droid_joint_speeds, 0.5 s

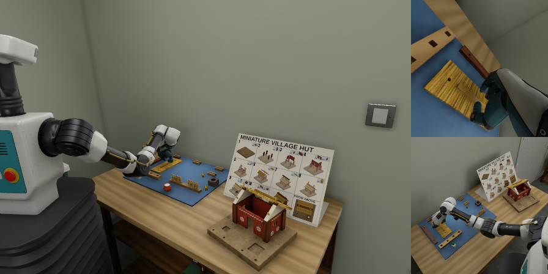R joints 46 14 64 38 -78 -68, 650 -288 34, 23 -14 -96, 53 85 0, 12, tips 17 28 107, 17 66 108, 6 43 74, -10 41 66, -22 39 60. Torso joints 322. Base. Camera -695 -693 665, 94 12 -33, 11 -99 -5

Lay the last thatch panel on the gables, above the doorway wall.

[0.01, -0.01, -0.08, -0.01, 0.04, -0.04, 0.87, 0.000, 0.000, 0.000, 0.000, 0.000, 0.000, 0.000, 0.000, 0.000, 0.000, 0.000, 0.000, 0.000, 0.000, 0.000, 0.000, 0.000, 0.000, 0.000]
